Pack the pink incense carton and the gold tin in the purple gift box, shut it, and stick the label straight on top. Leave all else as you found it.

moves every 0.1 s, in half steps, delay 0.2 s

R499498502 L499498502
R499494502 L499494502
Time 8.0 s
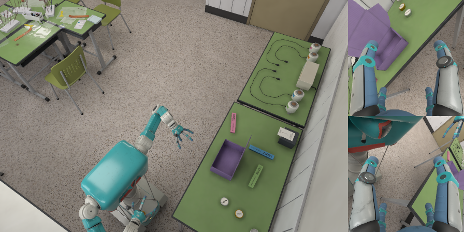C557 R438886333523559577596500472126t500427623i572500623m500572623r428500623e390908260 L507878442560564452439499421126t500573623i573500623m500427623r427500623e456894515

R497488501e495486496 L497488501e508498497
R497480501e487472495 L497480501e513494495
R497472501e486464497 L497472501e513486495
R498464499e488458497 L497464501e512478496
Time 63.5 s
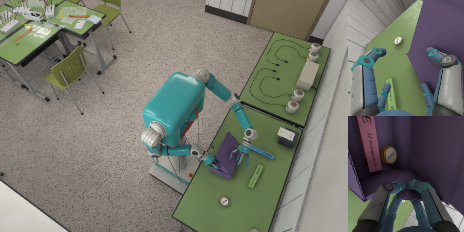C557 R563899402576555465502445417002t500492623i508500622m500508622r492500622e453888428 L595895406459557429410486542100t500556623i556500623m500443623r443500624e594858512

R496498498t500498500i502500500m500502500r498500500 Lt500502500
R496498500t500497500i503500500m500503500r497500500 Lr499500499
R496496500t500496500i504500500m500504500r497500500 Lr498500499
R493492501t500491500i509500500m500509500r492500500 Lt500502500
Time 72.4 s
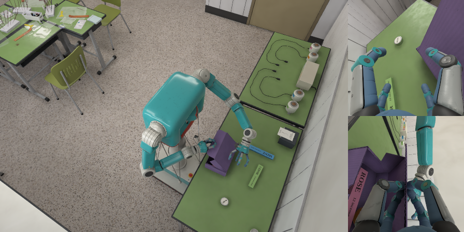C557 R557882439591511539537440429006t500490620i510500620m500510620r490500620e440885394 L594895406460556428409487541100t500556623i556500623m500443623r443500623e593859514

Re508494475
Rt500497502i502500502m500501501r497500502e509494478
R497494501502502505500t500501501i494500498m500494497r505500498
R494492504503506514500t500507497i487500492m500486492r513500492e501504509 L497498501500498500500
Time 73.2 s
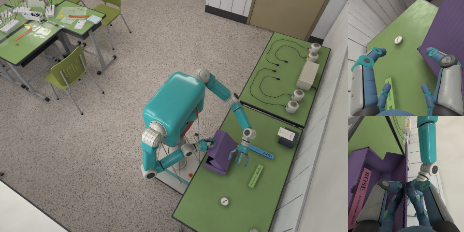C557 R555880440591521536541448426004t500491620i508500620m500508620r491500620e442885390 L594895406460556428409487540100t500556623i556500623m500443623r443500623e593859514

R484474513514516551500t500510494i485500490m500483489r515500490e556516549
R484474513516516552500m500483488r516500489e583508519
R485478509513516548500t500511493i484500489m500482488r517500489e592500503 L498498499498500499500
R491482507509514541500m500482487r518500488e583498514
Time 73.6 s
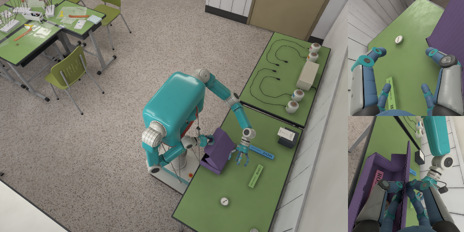C557 R553877442584545530546468417004t500490620i508500620m500508620r491500620e450888401 L594895407462557427409489539100t500556623i556500623m500443623r443500623e593860515

R510492497506510528500t500512492i483500488r519500487 L497496501
R530504484504504517500m500481486 L497496503501498498500
R534518479501502509500t500514491i481500487m500480485r521500485
R526528485t500515490i480500486m499478484r523500483 L501498498498500499500
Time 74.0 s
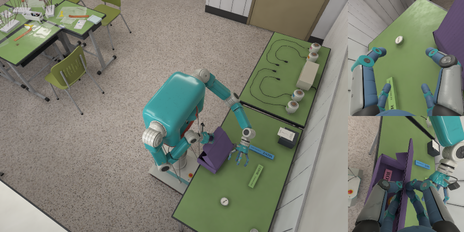C557 R553873443571565527544489411004t500490620i508500619m500508620r490500620e466888403 L594895407462556426409490539100t500556623i556500623m500443623r443500623e593860515

R509536493493500495500
R498540499490500487500i480499486
R496540500487500484500i480499486m499478483r523499483
R498538499488500482500
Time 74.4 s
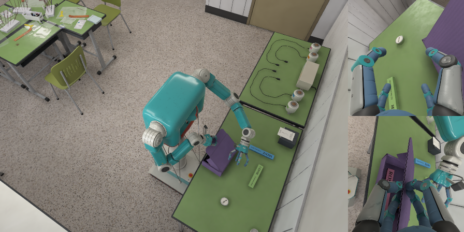C557 R557878440573564526543486411004t500490620i508500619m500508620r491500620e467888402 L594895407463556426408491539100t500556623i556500623m500443623r443500623e593860515

R502538496488500482500 L500498500501500498500
R502536494488500482500 L499498502
R507534494488500482500 L499496502499500497500
R509534493488500482500
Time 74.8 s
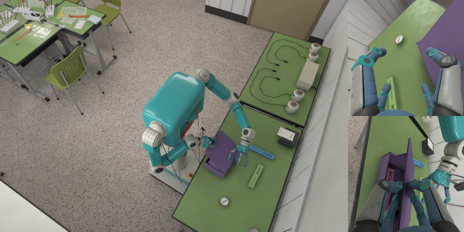C557 R557885440582554521540473412004t500490620i508500619m500508620r491500620e456888401 L594895406463556426408491539100t500556623i556500623m500443623r443500623e593860515

R512532492488500482500 L497498501499500497500
R513530490488500482500e480498496 L497498503499500497500
R513530490488500482500e483498500 L495496502496500494500
R510530491490500483500t500515490i480499486m499478483r522499484e483498506 L495494502495500491500
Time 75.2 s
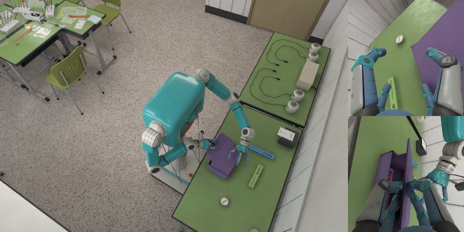C557 R560891439589543516535461415004t500491620i508500619m500508620r491500620e449888401 L593895407464556426408493539100t500556623i556500623m500443623r443500623e593860516

R507522494493500491500 L495496502
hold
hold
hold
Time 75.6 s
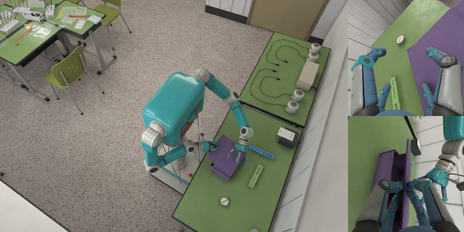C557 R562895438593534514530453417004t500491620i508500619m500508620r491500620e447888401 L593894407467556424408498539100t500556623i556500623m500443623r443500623e593861518

R496502498496500498500i480499486m499478483r521499484
R497500497493498495500i480499486m499478483r521499484 L500498500
R499496497491496490500i480499486m499478483r521499484 L502498501502502501500
R500492496488496487500i480499486m499478483r521499484 L503496499501502503500
R500488494485496483500i480499486m499478483r521499484 L503492497501502503500
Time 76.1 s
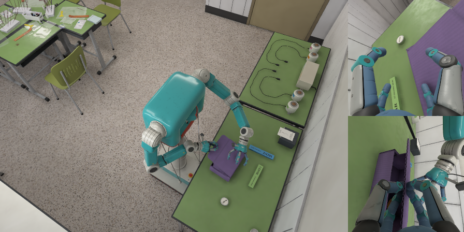C557 R562895438593533514530450418003t500491620i508500619m500508620r491500620e446888401 L593895407467556424408498539100t500556623i556500623m500443623r443500623e593861518

R503486493485496479500i480499486m499478483r521499484 L504490495503502503500
R506486490482496475500i480499486m499478484r522499484 L507490494503502503500
R507486488480496475500i480499486m498479484r522499484 L506492496502504505500
R510486487481494473500i480499485m498479483r521499484 L505496498
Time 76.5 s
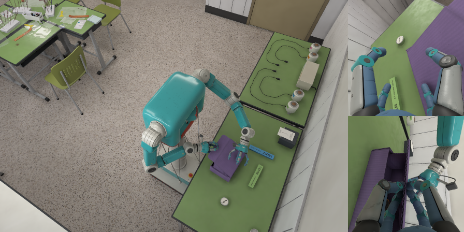C557 R562893436597521514524439424003t500491620i508500620m500508620r491500620e443887402 L594894406464556426409495540100t500556623i556500623m500443623r443500623e594860516

R512486486481494473500t500513491i479500484m500478483r522500483 L503498497503502503500
R514488486481494473500 L501500498502502505500
R516490487481494473500 L498502499502504505500
R515498489479496472500 L497504501
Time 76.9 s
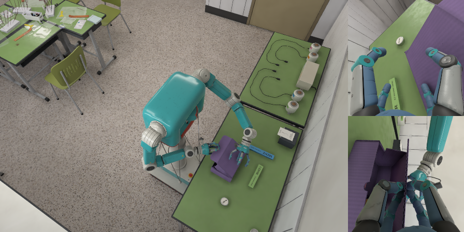C557 R565890433599503516513426434002t500492619i508500620m500507620r491500620e442888405 L595893406461557428410492542100t500556623i556500623m500443623r443500623e594858513

R515506489478498469500 L496504500
R512512492478500469500 L495504502501500503500
R509514493481500473500 Lr495500501
R509512493485500479500 L494504500
